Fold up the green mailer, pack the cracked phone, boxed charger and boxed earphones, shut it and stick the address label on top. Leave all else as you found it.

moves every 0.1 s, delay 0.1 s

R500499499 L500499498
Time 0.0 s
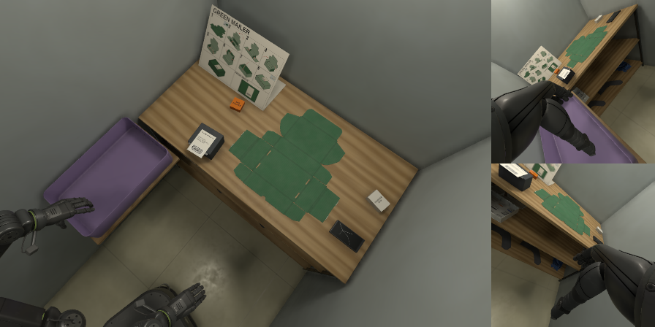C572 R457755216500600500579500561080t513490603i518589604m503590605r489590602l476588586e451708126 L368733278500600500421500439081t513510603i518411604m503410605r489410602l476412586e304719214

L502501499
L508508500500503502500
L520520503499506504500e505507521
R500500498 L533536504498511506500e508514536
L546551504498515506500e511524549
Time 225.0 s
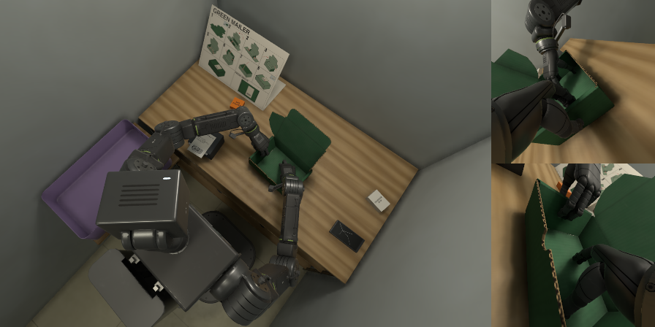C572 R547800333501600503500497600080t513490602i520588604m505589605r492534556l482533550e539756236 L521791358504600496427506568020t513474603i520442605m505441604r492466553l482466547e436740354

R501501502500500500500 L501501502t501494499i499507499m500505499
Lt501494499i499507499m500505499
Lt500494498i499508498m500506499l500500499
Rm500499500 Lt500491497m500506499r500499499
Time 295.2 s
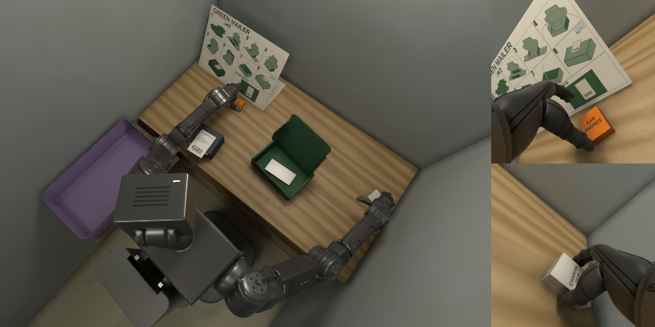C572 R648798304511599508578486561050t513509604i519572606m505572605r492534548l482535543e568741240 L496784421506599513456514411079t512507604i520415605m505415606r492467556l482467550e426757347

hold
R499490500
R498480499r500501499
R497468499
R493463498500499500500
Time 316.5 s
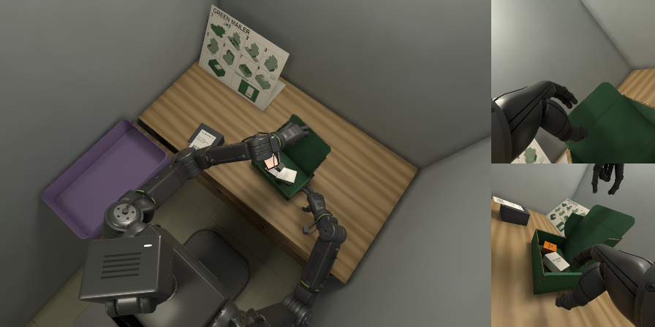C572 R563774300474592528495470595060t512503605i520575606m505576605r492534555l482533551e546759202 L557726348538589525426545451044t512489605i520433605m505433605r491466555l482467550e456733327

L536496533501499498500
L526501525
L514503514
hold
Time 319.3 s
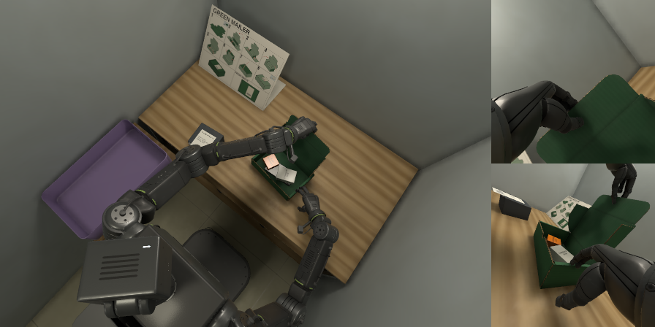C572 R561785302474592530496468595061t512503605i520575606m506577605r492534555l482533551e542762203 L565736356539588526427547451007t513472605i520452606m505453605r491466555l482467550e459732326

Rm498494501 Lt500496499i499504499m500501500
Lt501487496i498508497m500504498r500500499l500500499
L498500499501500499500t502479492i497512495m499507495r500500497l500500498
Rm498494501 L492499494502500497500t502476490i497513495m499508495
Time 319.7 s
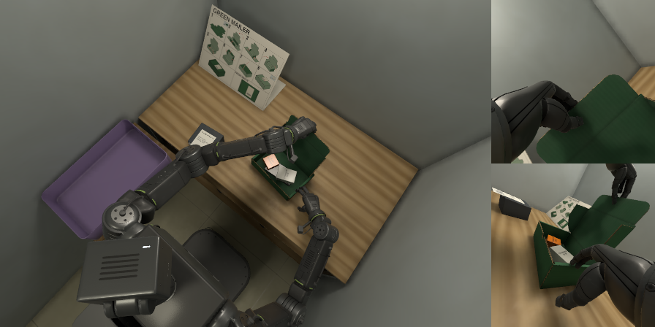C572 R561785303474592530496468595060t512503605i520575606m506576605r492534555l482533551e542762203 L565736355539588526427547451002t513470605i520454605m505457604r491466554l482467549e459732326

L485499487504500493500m499508495l501500498
L477498481507500490500r500500498l501500498
L473499478509500487500r500500498
Rm498494501 L473502478510500486500m500507496r500500498l500500498
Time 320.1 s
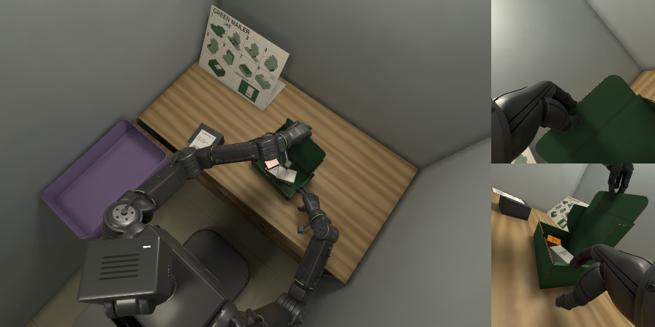C572 R561785303474592530496468595060t512503605i520575606m505576605r492534555l482533551e542762203 L559736350547582532432557454000t513469604i519455605m504457604r492467551l483467546e451740325

L477506481510500484500
L483511487511500483500r500500498l500500498e472532484
L489516492512500482500
L495520498513500482500
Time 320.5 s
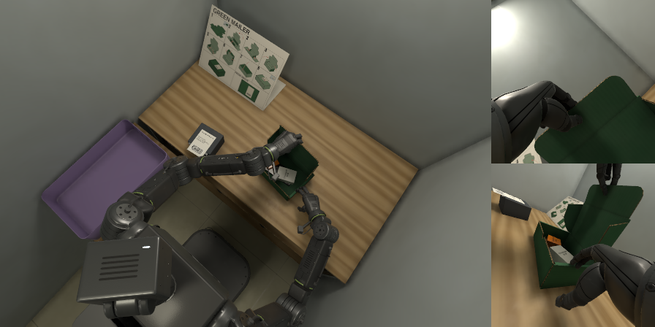C572 R561785302474592530496468595060t512503605i520575606m505577605r492534555l482533551e542762203 L553737345562567542445575462000t513468604i519454606m504457604r492467549l482467544e442751320

L501524503513500481500t502480492i498512495m500508496r500499499l500499499
Rm499493501 L505528507513500481500t501483493i497514494m500510495r500499499
L507530509513500482500t501485494i497515494m499512494r500499499e512532443
L508531508511500486500e518523446
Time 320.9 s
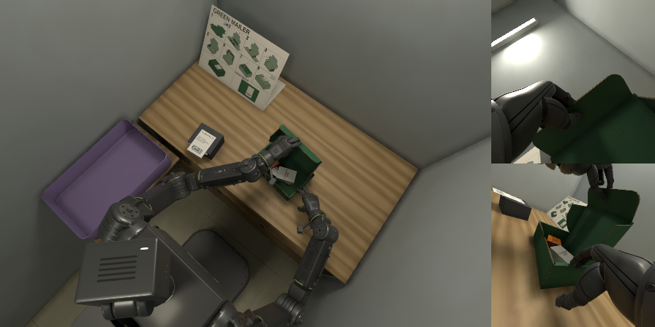C572 R561785302474592530496468595060t512503605i520575606m505577605r492534555l482533551e542762203 L554742346575543551465590475000t514463603i519453606m508454605r492466548l482466543e442762306

Rm499492501 L509534507507500491500t499488494m496514492r500499499l500499499e515510470
L510532506506501493500e509497499
Rm499492500 L511529507506501492500t500484493i497512495e506487522
L512526509506501492500t500481492i498509496m497511495r500499499
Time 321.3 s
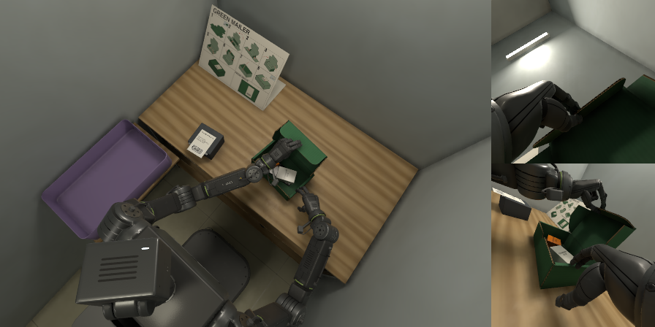C572 R561785303474592530496468595060t512503605i520575606m505576605r492534555l482533551e542762203 L557751349579530554476596483000t513468604i519456605m508455605r492465547l482465543e445763302

L512526509505501493500
L509522507504501496500t500487495i499508497m497510496
Rm500494501 L502512500501501499500t500497499i499504499m498505498
L493502492498501503500t500502500i499502499m499502498r500501501
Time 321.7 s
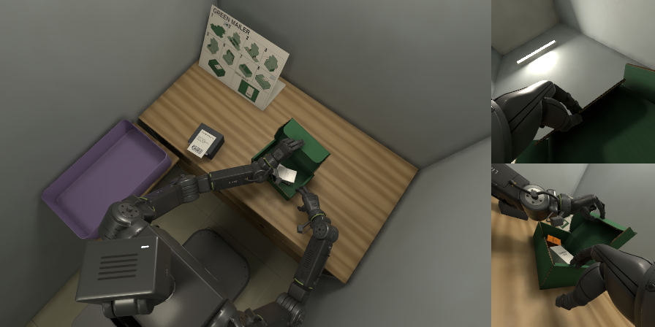C572 R561785303474592530496468595060t512503605i520575606m505575605r492534555l482533551e542762203 L560756352581519555484598489003t513467604i520452607m509450607r492464547l482465543e450757307

L485492485496501506500t500502500i499502499m500502498
L480485480496501507500t501502500i499502499m500502498
L478482479496500507500t501502500i499501499m500501499e477523470
L479483480496500507500t501503500i499499499m500499499e483521464
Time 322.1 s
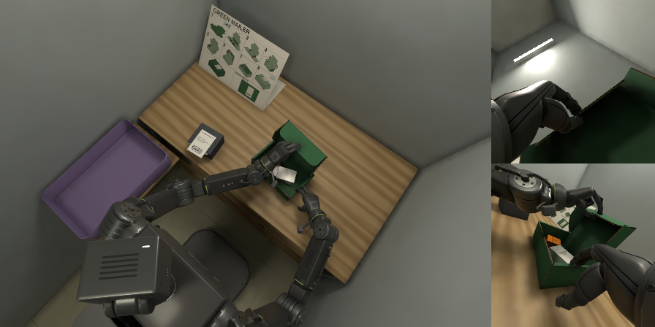C572 R561785303474592530496468595060t512503605i520575606m506576605r492534555l482533551e542762203 L554752346580528554477596484007t513470604i520451606m509450605r492465548l482465543e442765301

L481485482495500508500t500509500i500490499m500492500r500500503l500501501e490518460
L482485484495500508500t499514500i500483498m499488500r500501503l500502504
L484485485493500510500t499517500i500477497m499485500l500501503
L487488485491500514500t500518500i500479498m498484500r500501505l501501505
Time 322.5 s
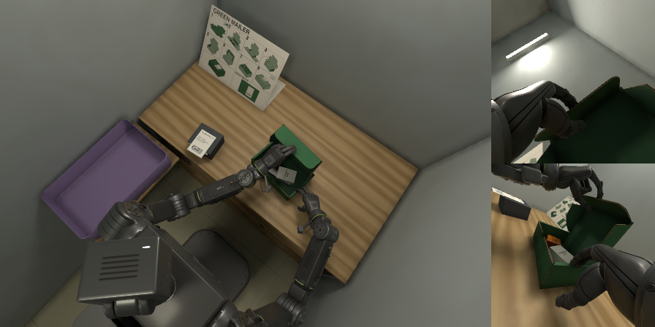C572 R561785302474592530496468595060t512503605i520575606m506576605r492534555l482533551e542762203 L548747340576538552469592478034t513483604i519436604m508438605r492466550l482467545e437769293

L489493485488501518500t500512500i500489501m499488500e482484545
L490497485487502519500t500506500i500498502m499493500l501501503
L492499488491502515500m499497500
Lr500500501l500500501
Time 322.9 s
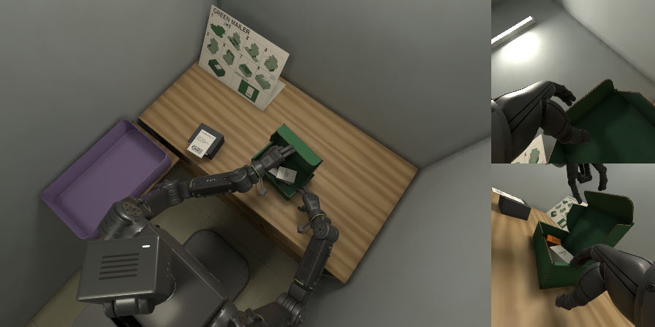C572 R561785303474592530496468595060t512503605i520575606m506575605r492534555l482533551e542762203 L544746336567559545452581467056t513495604i519426605m506427605r492467555l482467549e432764306

Lm499500500
hold
Rm498494501
hold
L502496501498500502500
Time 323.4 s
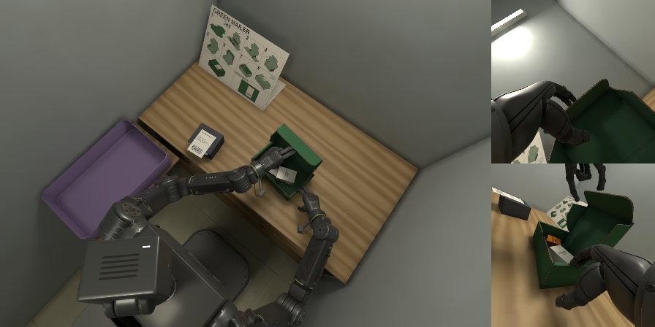C572 R561785303474592530496468595060t512503605i520575606m505576605r492534555l482533551e542762203 L544746335566561544449579466056t513495604i519426605m506426605r492467555l482467550e432763308

L506490503495499506500
L512482505492499510500
L516475506490500515500
L519472507488500518500
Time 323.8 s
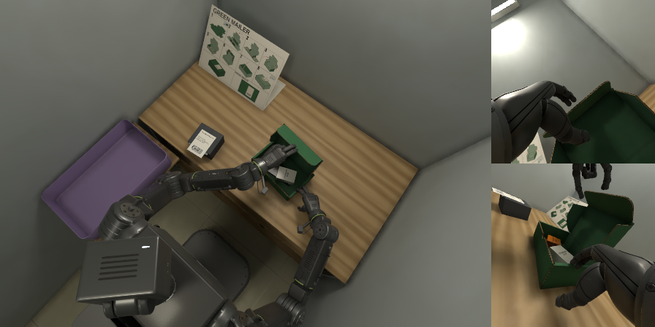C572 R561785303474592530496468595060t512503605i520575606m505576605r492534555l482533551e542762203 L547741336559571540442571460056t513495604i519426605m506426605r492467555l482467550e439758313

L520471508487500520500e543458526
L520473509487500520500e541451528
L519478511487500520500e535444529
L519484514487500519500e531441526
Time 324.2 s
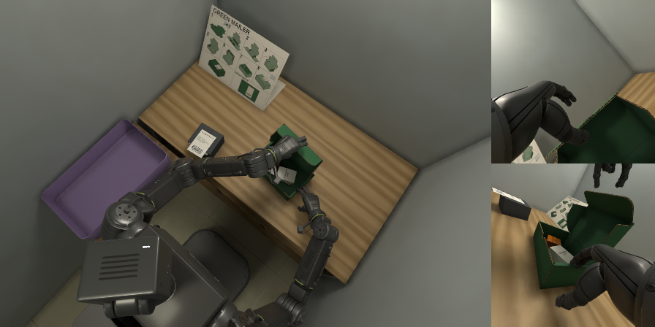C572 R561785303474592530496468595060t512503605i520575606m505576605r492534555l482533551e542762203 L554733339540588527428548451056t513495604i519426605m506426605r492467555l482467550e453742323

Rm499494502 L521489516487500519500e530439520
L524499515487500519500e531442511
L529512512487500518500e534448500
L523523506489500515500e527461496
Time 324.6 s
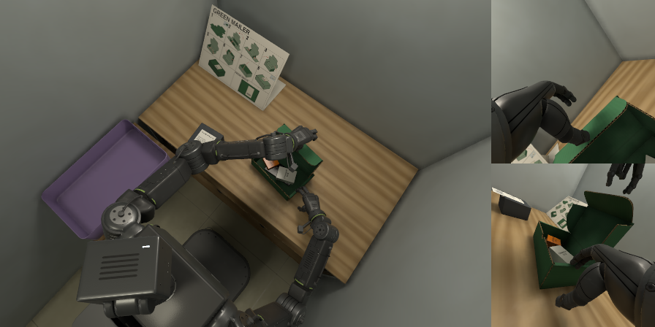C572 R561785303474592530496468595060t512503605i520575606m505576606r492534555l482533551e542762203 L562733343518597513419522445056t513495604i519426605m505426605r492467555l482467550e464722327

Rm499494501 L508528497493500510500e509478501
L493531490496500505500e492493508
Rm499494500 L485534488e484501512
Rm498494500 L483536487e481505512
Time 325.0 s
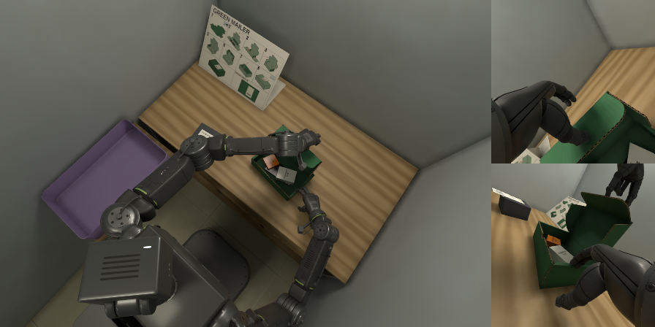C572 R561785303474592530496468595060t512503605i520575606m506576606r492534555l482533551e542762203 L562743341509599507418512444056t513495604i519426605m505426605r492467555l482467550e464717329

L482536485e482511509
L480534483
L478532481
L477532480
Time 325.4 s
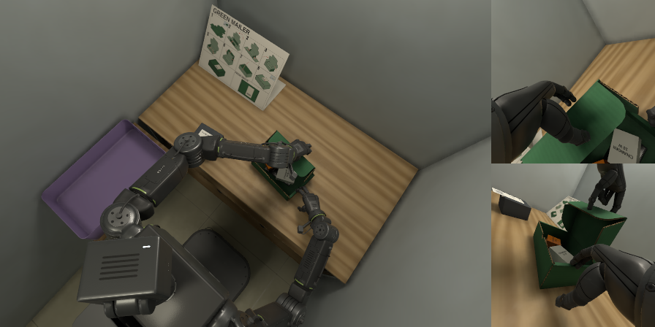C572 R561785303474592530496468595060t512503605i520575606m505576605r492534555l482533551e542762203 L555754335509599506418511444056t513495604i519426605m505426605r492467555l482467550e457722332

L478533481
L481535484t499500500
L485537487
L490536491t499498500
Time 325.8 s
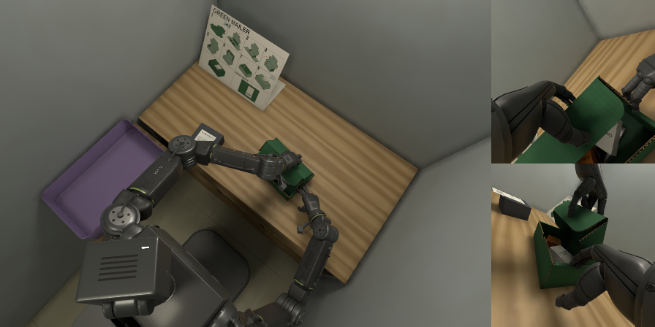C572 R561785302474592530496468595060t512503605i520575606m505576605r492534555l482533551e542762203 L548765329509599507418511444059t513498604i519426605m505426605r492467553l482467550e452729332

L494531495t499496501e494512497
Rm500495501 L496522497t499495501r499499502e497507498
L498513499500500500500t500493501i500502500m500502500r499499501e499504498
Lt501488500i500504500m500505500r500499499l500500499
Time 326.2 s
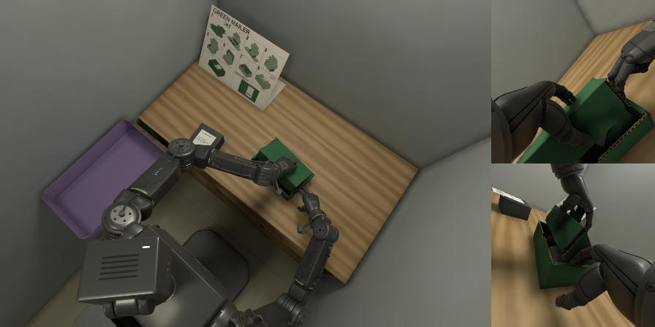C572 R561785302474592530496468595059t512503605i520575606m505574605r492534555l482533551e542762203 L547773328510599506418512444062t512500605i520426605m505425605r491466556l482467550e450732331

Lr500500497l500500498
Rm500503500
Rm500505499 Lt500491500m500505500r500500498
Lt500492500i500503500m500504500r500500498l500499499
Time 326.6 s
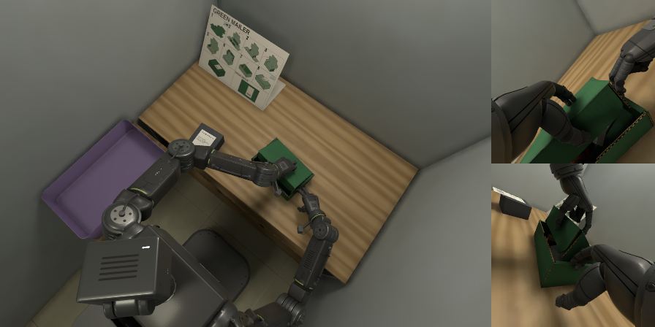C572 R561786302474592529496469595059t512503605i520577605m505573606r492534555l482533551e542762203 L547773328510599507418512444057t513496604i520427605m506427605r492466553l482467548e450732331

Ll500499499
Ri499498500 L499508500r500500498l500499498
Rm501501500 L498514499t500494500i500502500m500503500
Rm501502500 L496517498500500500500t500498500i500501500m500501500r500499500l501500500
